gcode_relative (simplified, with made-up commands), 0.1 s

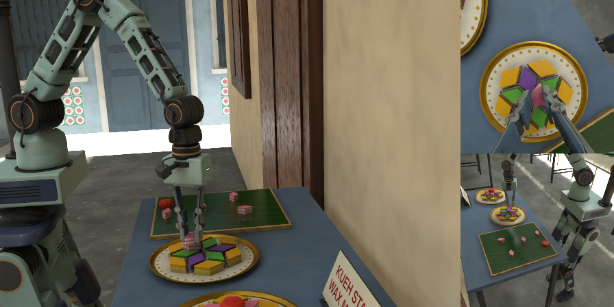R 424 -237 85, -1 0 -100, -93 36 1, 21. Base. Camera 489 -1303 524, 3 97 -24, 100 -5 -5

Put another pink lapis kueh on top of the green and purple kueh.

G91 G1 X-0.2 Y0.0 Z-8.9 A0.0 B0.0 C0.0 S21.0
